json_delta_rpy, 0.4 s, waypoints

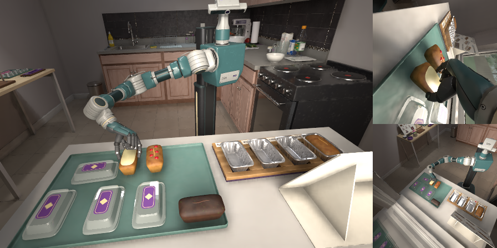R 289 -634 53, 49 -20 -85, 40 91 2, 39, tips 15 11 125, 15 85 126, 6 43 73, -10 40 65, -21 39 59. Base. Camera 922 -718 516, -77 42 -49, 50 87 -4

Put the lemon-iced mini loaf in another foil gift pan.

{"arm": {"position": {"x": 0.2, "y": 1.3, "z": 32.4}, "grip": 0.23, "thumb": {"thumb_x": 0.1, "thumb_y": 7.9, "thumb_z": -0.9}, "index": {"index_x": 0.7, "index_y": -9.7, "index_z": -0.1}, "middle": {"middle_x": 0.0, "middle_y": 0.0, "middle_z": -4.1}, "ring": {"ring_x": 0.0, "ring_y": 0.0, "ring_z": -3.7}, "little": {"little_x": 1.0, "little_y": 0.5, "little_z": -3.0}}, "base": {"forward": -0.1, "left": -0.1, "turn_left": 0.0}}
